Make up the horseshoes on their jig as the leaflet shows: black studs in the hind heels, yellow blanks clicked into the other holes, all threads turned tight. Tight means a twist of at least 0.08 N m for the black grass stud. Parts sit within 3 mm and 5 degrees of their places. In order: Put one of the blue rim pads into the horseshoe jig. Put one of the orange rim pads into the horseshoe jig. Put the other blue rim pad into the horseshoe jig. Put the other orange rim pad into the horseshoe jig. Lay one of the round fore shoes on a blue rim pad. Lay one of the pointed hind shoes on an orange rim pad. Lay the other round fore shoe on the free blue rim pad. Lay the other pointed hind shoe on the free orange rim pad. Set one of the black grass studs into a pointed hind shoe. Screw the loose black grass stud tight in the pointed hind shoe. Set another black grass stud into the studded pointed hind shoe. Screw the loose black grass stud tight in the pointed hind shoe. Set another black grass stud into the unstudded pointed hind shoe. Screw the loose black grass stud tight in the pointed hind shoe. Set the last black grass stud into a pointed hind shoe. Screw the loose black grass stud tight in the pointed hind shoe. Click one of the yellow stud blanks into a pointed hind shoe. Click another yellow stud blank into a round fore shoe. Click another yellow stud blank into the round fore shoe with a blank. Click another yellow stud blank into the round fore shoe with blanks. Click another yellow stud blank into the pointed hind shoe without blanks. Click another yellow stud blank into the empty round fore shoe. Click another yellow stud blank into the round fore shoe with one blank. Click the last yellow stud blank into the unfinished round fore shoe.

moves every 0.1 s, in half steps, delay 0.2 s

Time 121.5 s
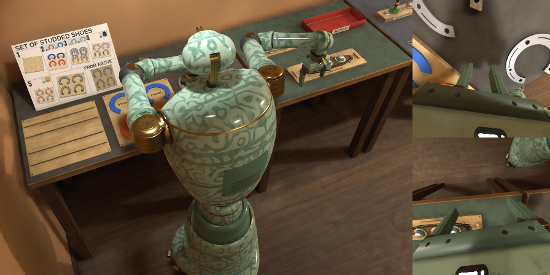C550 R608803584501600500413500450110e538760597 L477821577500600500587500450038e421749534

L527476480500468500500
L544476468499448502500
L557484461499432502500
L562496457498428499500
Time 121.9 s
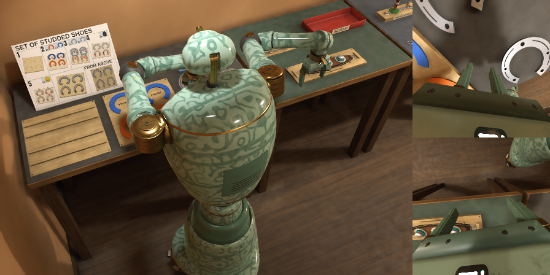C550 R608803584501600500413500450110e538760597 L481817574500600500594500466038e424743535

L552512464498438499500
L536522472500456500500
L519522484500476500500
L508516493
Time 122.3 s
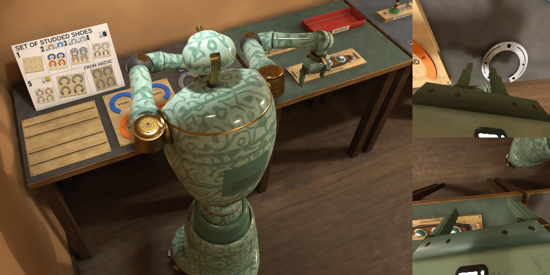C550 R608803584501600500413500450110e538760597 L494818566500600500599500516038e432739537

L501510498500498500500
L500506500
hold
hold
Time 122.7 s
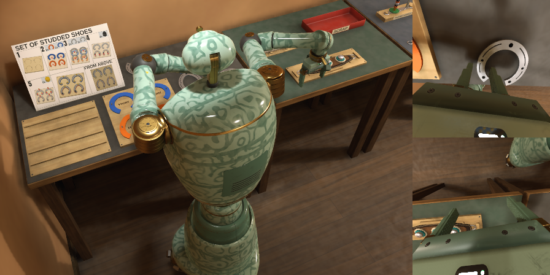C550 R608803584501600500413500450110e538760597 L495821565500600500598500520038e433740537

L498500499
hold
hold
hold
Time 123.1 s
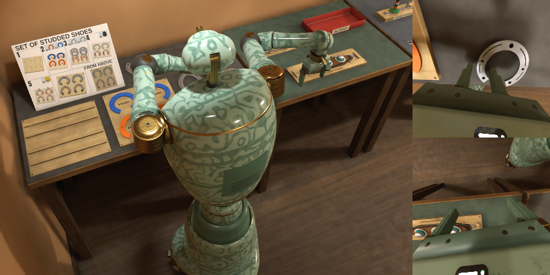C550 R608803584501600500413500450110e538760597 L494821565500600500598500520038e433740537

L500504500
L499512502
L499524502
L500534500501502498500
L501528498
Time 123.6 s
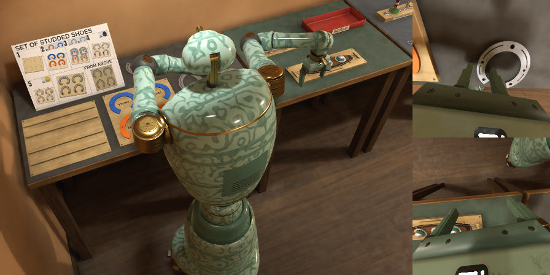C550 R608803584501600500413500450110e538760597 L494824565500600500598500520038e434742537

L500516500500500500500
hold
L500502500
hold
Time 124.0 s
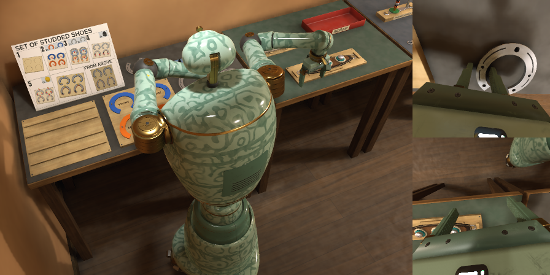C550 R608803584501600500413500450110e538760597 L494829565500600500598500520038e434745537

hold
L500500500500500500462
hold
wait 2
L498496499
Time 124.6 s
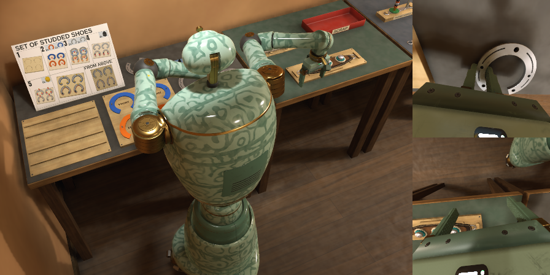C550 R608803584501600500413500450110e538760597 L494829565500600500598500520022e434745537

L498488499
L493470500
L480446500
L455438504500498497500
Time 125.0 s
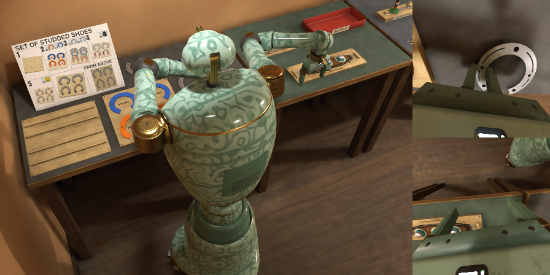C550 R608803584501600500413500450110e538760597 L493826565499600500598501520022e433743537

L424448505500496497500
L399468504501494498500
L385486506500494500500
L380496507500494500500
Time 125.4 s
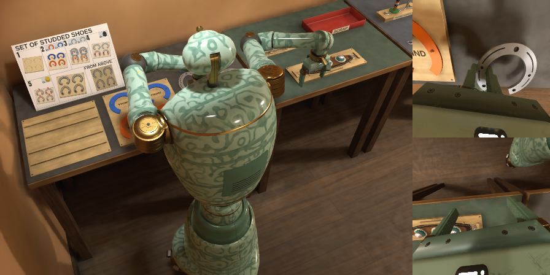C550 R608803584500600500413500450110e538760597 L479816566500600500598499522022e419736533

L380498507500494500500
L380498507500494500500
L378498506500494500500
L378498506500494500500
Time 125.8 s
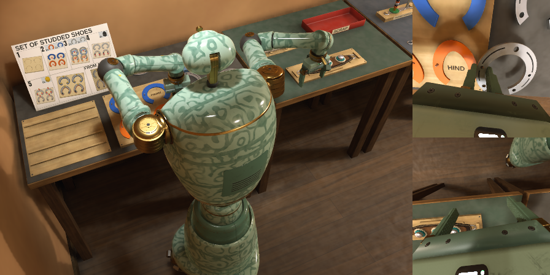C550 R608803584500600500413500450110e538760597 L449815567500600499596500526022e401736524

L380498507500494500500
L381498508502494501500
L382498507503494500500
L381498505501494498500
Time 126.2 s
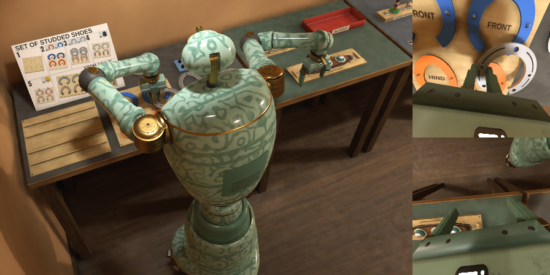C550 R608803584500600500413500450110e538760597 L423816569500600500595500530022e387737512

L380496507500494500500
L382496507502494501500
L387498507502494501500
L401498505
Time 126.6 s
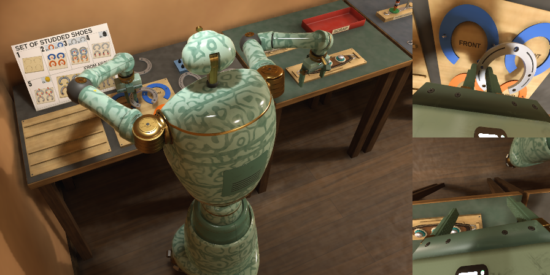C550 R608803584500600500413500450110e538760597 L400816569500600499594500534022e380740503

L425498503502496501500
L455502504
L480508503
L497508500501500498500
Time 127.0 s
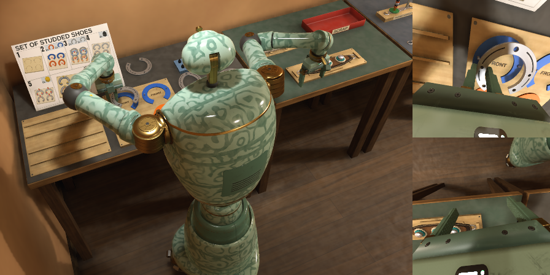C550 R608803584501600500413500450110e538760597 L383816570500600499593501537022e378743500

L501506498
L501502498
L500502500
hold
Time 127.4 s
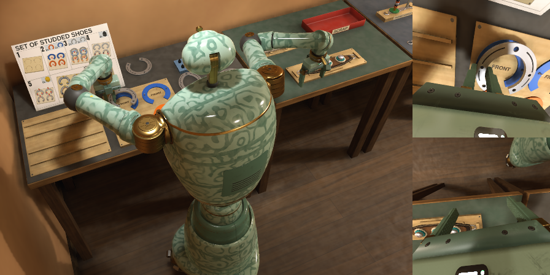C550 R608803584501600500413500450110e538760597 L382818570500600499593500537022e378744500

L503498500
hold
hold
hold
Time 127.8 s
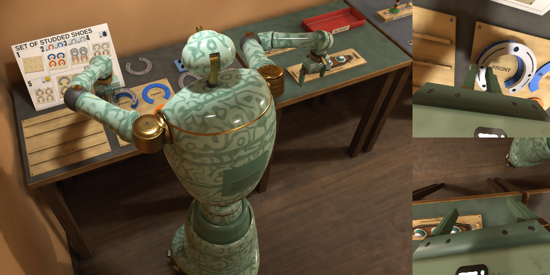C550 R608803584501600500413500450110e538760597 L382819570500600499593500537022e378745501

hold
L501504498501502498500
L501514498
L501518498501502498500
L503516500
L500508500
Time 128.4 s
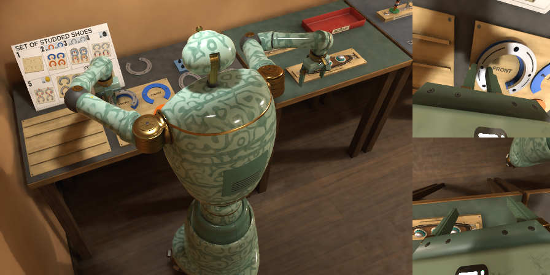C550 R608803584501600500413500450110e538760597 L382822570500600500594500535022e378747501

hold
hold
hold
L501498498500500500513
hold
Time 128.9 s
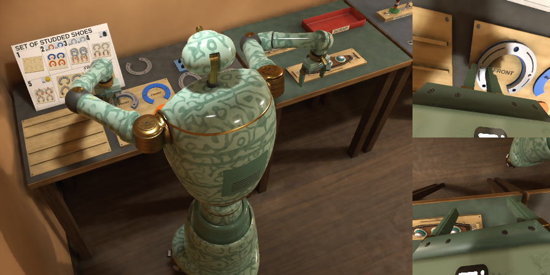C550 R608803584501600500413500450110e538760597 L382823570500600500594500535022e378747501

hold
hold
L500496500
L500488500
L500468493
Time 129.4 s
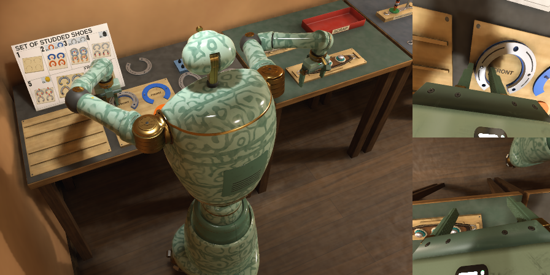C550 R608803584501600500413500450110e538760597 L382823570500600500594500535035e378747501

L498444479500502500500
L495426454500504500500
L492416424500506500500
L489418399500510500500
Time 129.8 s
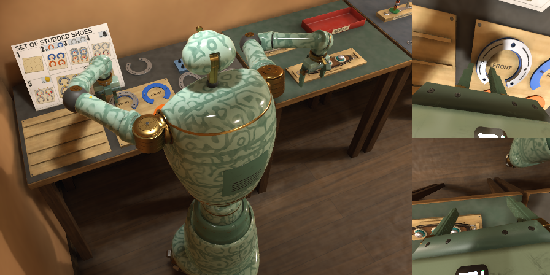C550 R608803584501600500413500450110e538760597 L382814567500600500594500534035e375741495

L486426382498512499500
L485446376498512499500
L487472375498510499500
L488490373498510499500
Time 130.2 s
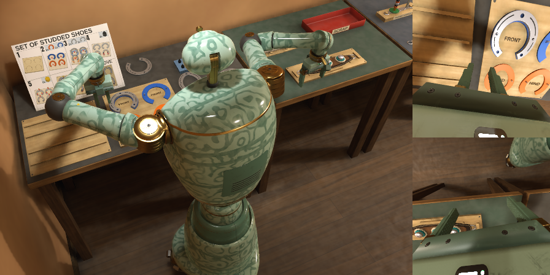C550 R608803584500600500413500450110e538760597 L380798545500600501596500528035e368734470

L487496375497512500500
L487500378497512500500
L489502382498510499500
L490502400498508499500
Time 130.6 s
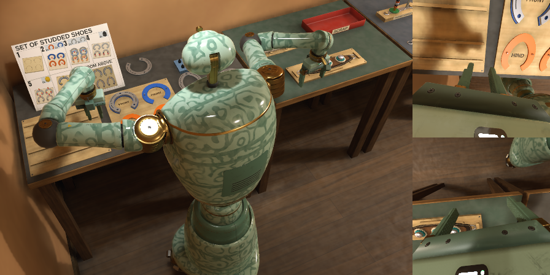C550 R608803584500600500413500450110e538760597 L377796516500600501598500519035e368739443

L493506427497508500500
L495512456
L497516480
L500514493498500499500
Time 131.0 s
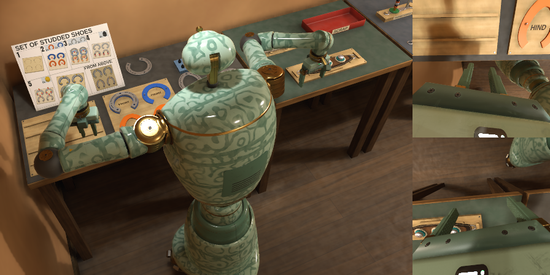C550 R608803584500600500413500450110e538760597 L376797500500600501599500514035e374745427

hold
hold
hold
hold
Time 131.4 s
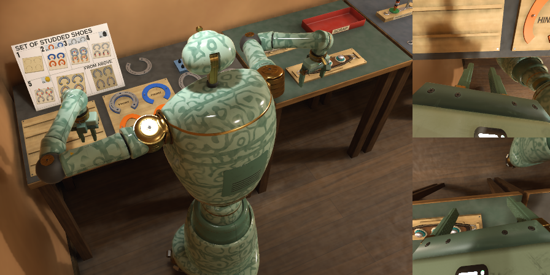C550 R608803584501600500413500450110e538760597 L376799499500600500599500514035e374745426

R500498500498498499500
R502494501500492497500
R505492504498486496500
R505490506496482492500e492514497
R505488506494478491500e489524494
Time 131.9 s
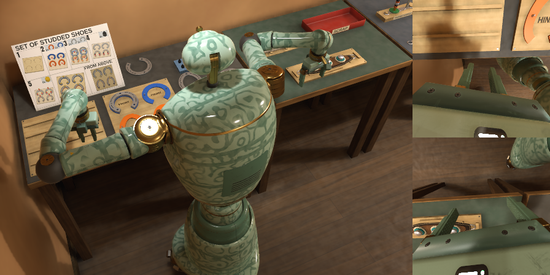C550 R609801584503600499417502444110e537760597 L376799499500600500599500514035e374745426

R506484509494472488500e486522492
R505480514492466487500e483520492
R504478515488460486500e480524490
R501476518486456485500e478528489
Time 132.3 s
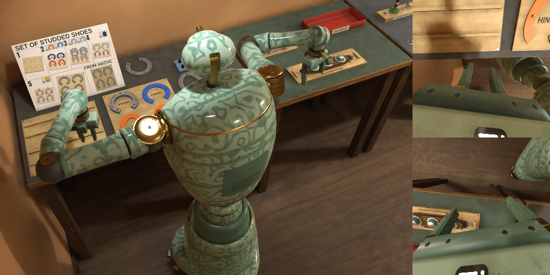C550 R610798586512599496429505429110e534765595 L376799499500600500599500514035e374746426

R498474523485452484500e476530485
R494474525483446482500e473534482
R488472529479440482500e473536480
R483474532474436481500e471540476
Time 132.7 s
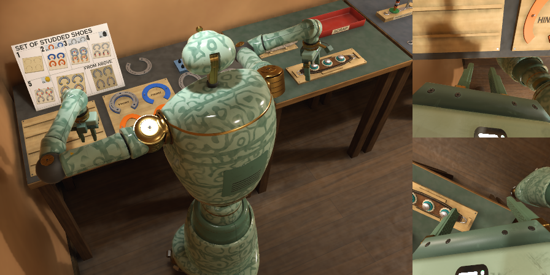C550 R609792592529595491466501406110e529771592 L376799499500600500599500514035e374746426

R477474538472434481500e470542473
R470476540466428482500e470544467
R459480542462424481500e468546463
R449484544459422482500e467548458
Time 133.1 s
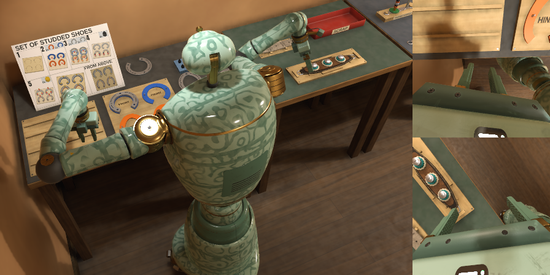C550 R604787599545588489509483402110e523780586 L376799499500600500599500514035e374746426

R439488544454420481500e468548453
R429492544449416481500e467548448
R418498543446414479500e468548443
R408498543442412477500e473546440
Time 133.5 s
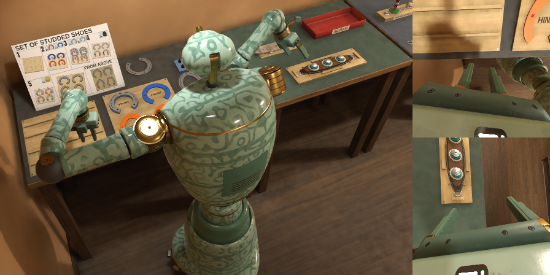C550 R590784609564577494556448435110e516790576 L376799499500600500599500514035e374746426

R400492543444412475500e480544440
R398482543452414471500e491538448
R402468544464422468500e503534462
R408448546479430464500e517526480
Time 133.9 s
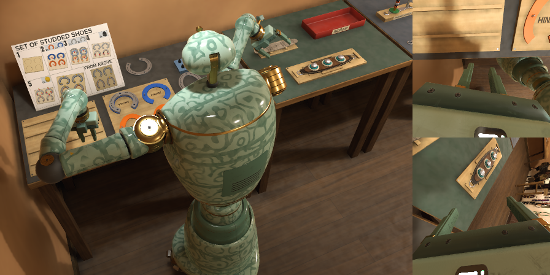C550 R569782618577562512562422505110e511800563 L376799499500600500599500514035e374746426

R414430548493438462500e533520500
R415416546504444461500e548514516
R413414539510446460500e560510527
R404422531511446456500e567508531
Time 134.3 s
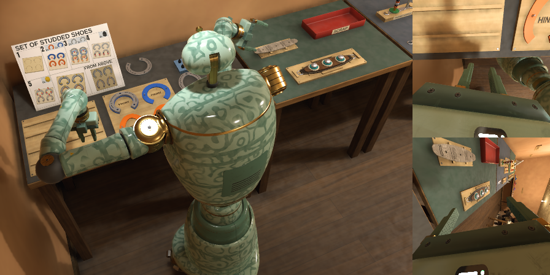C550 R548769628579541546527410535110e517804562 L376799499500600500599500514035e374746426

R396440519509446452500e573506530
R387464507504444448500e576504529
R384492498499446442500e578502526
R387522487494448435500e580498523
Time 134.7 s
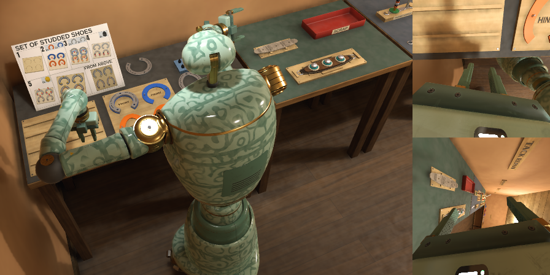C550 R521757631559509580472409530110e531806568 L376799499500600500599500514035e374746426

R397552477489452432500e584492521
R417578470486458429500e590488520
R456590469494468428500e602480521
R512572474515484434500e617466521
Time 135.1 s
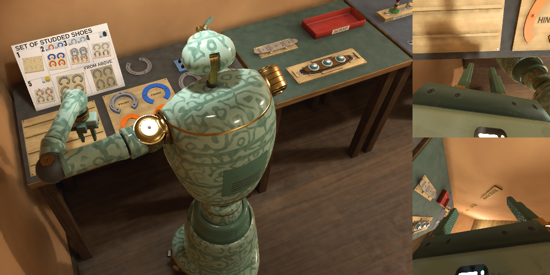C550 R501770625529492595423439519110e548805572 L376799499500600500599500514035e374746426

R569524482546500449500e627450521
R599464482575504467500e626436515
R600424467594496478500e617428508
R582414444599482482500e604424501
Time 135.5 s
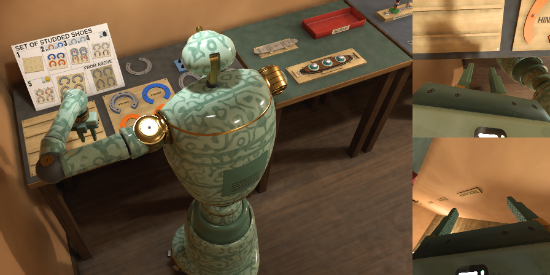C550 R512774621520455587406465503110e574796576 L376799499500600500599500514035e374746426

R564422425597470478500e595424494
R549442409591462469500e587420488
R539468399584454458500e580416480
R533492392573446450500e574412475
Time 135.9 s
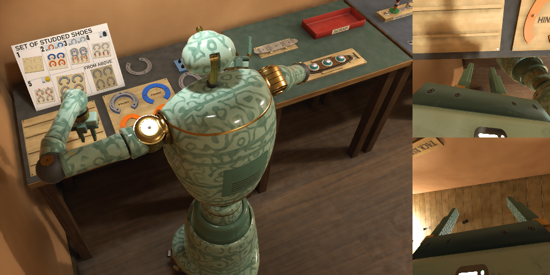C550 R526759606494408539406492466110e594779575 L376799499500600500599500514035e374746426

R532516391565442441500
R534536395557444435500
R534552398552446434500
R532562404551450439500
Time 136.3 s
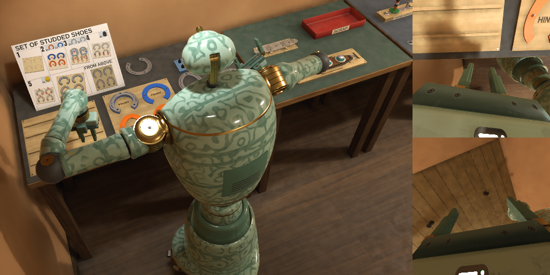C550 R534763584451414483435548441110e609761569 L376799499500600500599500514035e374746426

R525566416557454448500
R512568434569458462500
R492570454582460481500
R467570480594460501500e467522540
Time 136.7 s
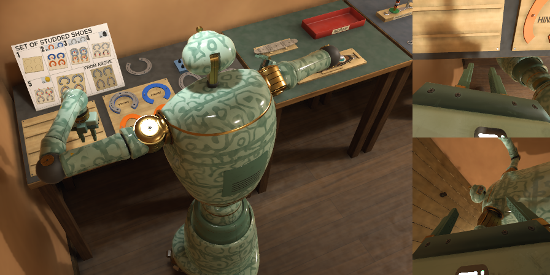C550 R539779564441460430482591463110e612753566 L376799499500600500599500514035e374746426

R444562508603462520500e445528559
R423548532603462533500e433526565
R411534548600464537500e425518566
R406518562597466541500e426498562
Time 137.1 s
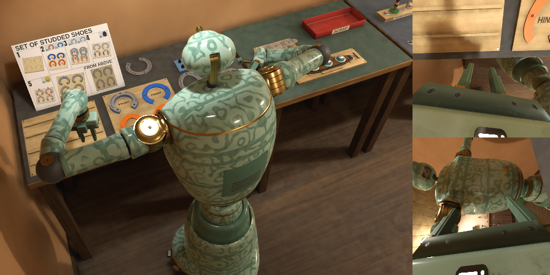C550 R528791566465508407470593520110e602759577 L376799499500600500599500514035e374745426

R403502572593468540500
R403490579590470537500
R407484583585472534500
R417482583580474527500
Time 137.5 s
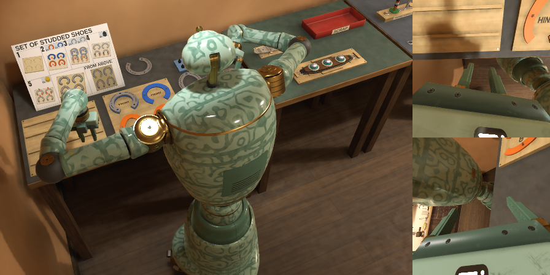C550 R507793581476561424436549559110e584758589 L376799499500600500599500514035e374746426

R435488579571476519500
R458502576562480511500
R480516573553482503500
R501530571545484494500
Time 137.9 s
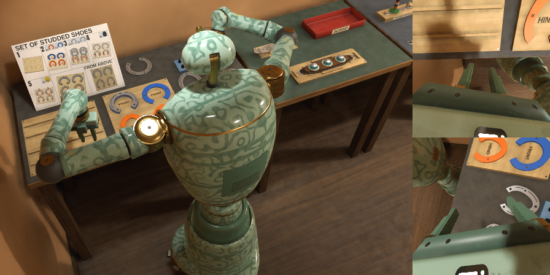C550 R491791600476590464419502558110e573752595 L376799499500600500599500514035e374746426

R519540564537488488500
R531546556531490486500
R538546549525490484500
R542542541519492484500
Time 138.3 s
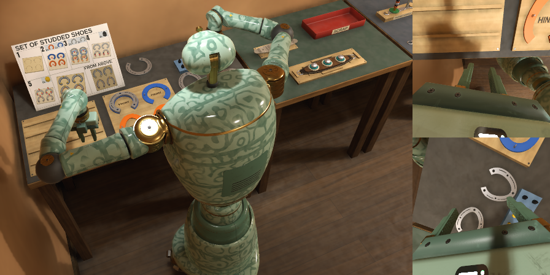C550 R495800613487598487413494548110e570749596 L376799499500600500599500514035e374746426

R539538534516494485500
R535532526512494487500
R527522520510494490500
R519516514506496492500
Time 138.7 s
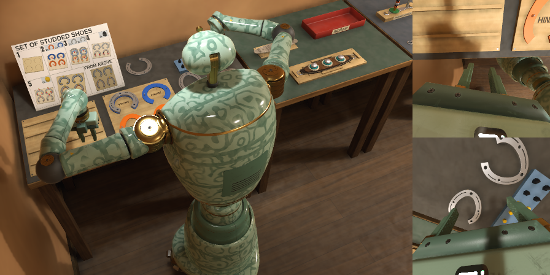C550 R502807620496600497410498544110e572749596 L376799499500600500599500514035e374746426

R512510507504498495500
hold
R503500500
hold
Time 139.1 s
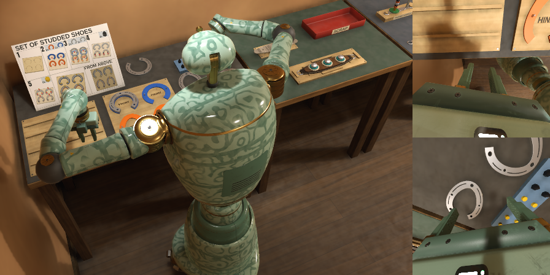C550 R505810622500600500409500542110e572749595 L376799499500600500599500514035e374746426

hold
R501500498500500500460
R500506497500500500460
R500518497500502500460
R501534498500502500468
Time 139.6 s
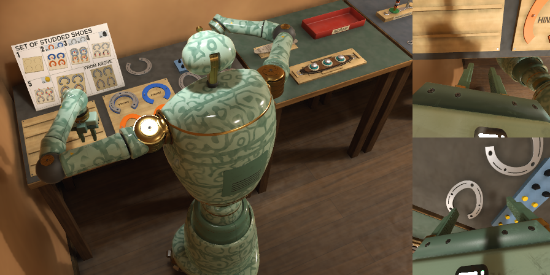C550 R505810622500600500409500542070e572750595 L376799499500600500599500514035e374746426

R500546500
R500540500
R500524500
R501512498
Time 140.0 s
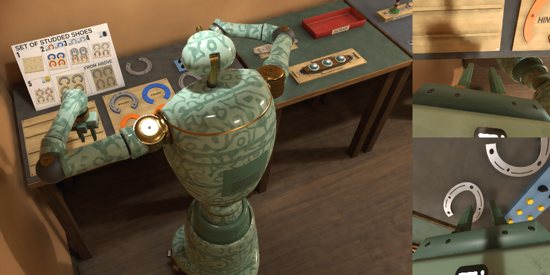C550 R505818622500600500409500542038e571754595 L376799499500600500599500514035e374746426

R501506498
hold
R500502500
hold
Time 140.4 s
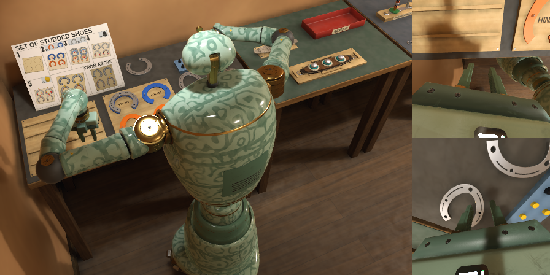C550 R505820622500600500409500542038e571755595 L376799499500600500599500514035e374746426

hold
hold
R504506495
R508514493500498497500
R506530495
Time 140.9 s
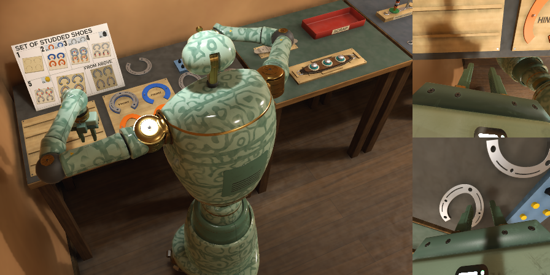C550 R505821622500600500409500542038e572755595 L376799499500600500599500514035e374746426

R502540497
R501534498
R500520500
hold
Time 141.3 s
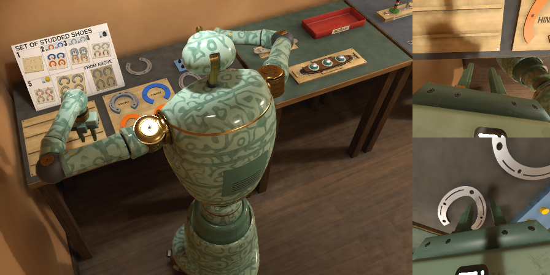C550 R506828621501600500409501542038e571758595 L376799499500600500599500514035e374746426

R501502498
hold
hold
R500502500500500500462
hold
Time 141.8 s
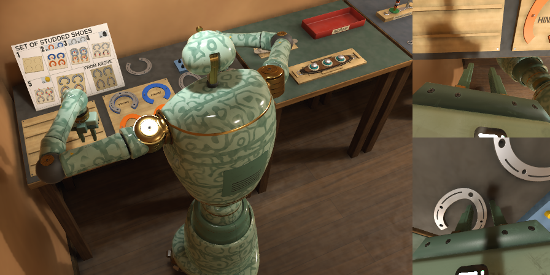C550 R506829621501600500409501542038e571759595 L376799499500600500599500514035e374746426

hold
R501502498
R501496498
R501488498
